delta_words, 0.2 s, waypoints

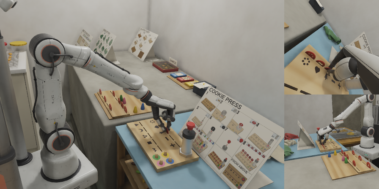R 160 652 971, 24 93 -26, 93 -14 34, 0, tips 21 55 177, 23 77 178, 9 64 89, -14 60 80, -31 60 73. Base. Camera 1520, 2 44 90, 100 -6 0

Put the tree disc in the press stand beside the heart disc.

R up 1 tipaway 0 open 5t501492500i499509500m500500503r500498503l500499503 B500500500
